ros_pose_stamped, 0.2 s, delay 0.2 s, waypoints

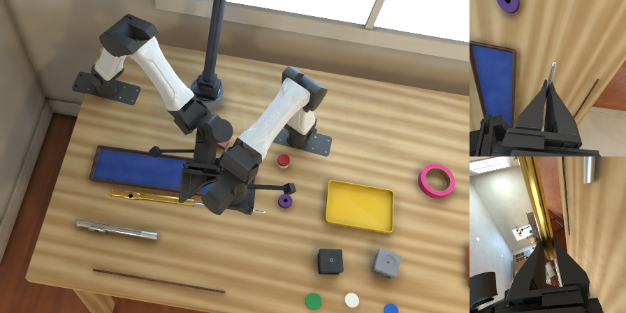R 394 42 135, 94 15 -31, -31 -3 -95, 19. L 376 215 127, 6 2 -100, 99 15 6, 5. Camera 911 216 1466, -45 -5 -89, -25 97 7
right_pose: {position: {x: 0.3945, y: 0.0420, z: 0.1346}, orientation: {x: -0.609, y: 0.531, z: -0.378, w: 0.451}}
right_gripper: {position: 0.0187}
left_pose: {position: {x: 0.3764, y: 0.2152, z: 0.1270}, orientation: {x: 0.653, y: 0.757, z: 0.029, w: 0.014}}
left_gripper: {position: 0.0049}

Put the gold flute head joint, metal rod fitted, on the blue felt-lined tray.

right_pose: {position: {x: 0.3949, y: 0.0428, z: 0.1338}, orientation: {x: -0.613, y: 0.531, z: -0.376, w: 0.448}}
right_gripper: {position: 0.0090}
left_pose: {position: {x: 0.3774, y: 0.2031, z: 0.1270}, orientation: {x: 0.651, y: 0.758, z: 0.033, w: 0.018}}
left_gripper: {position: 0.0000}
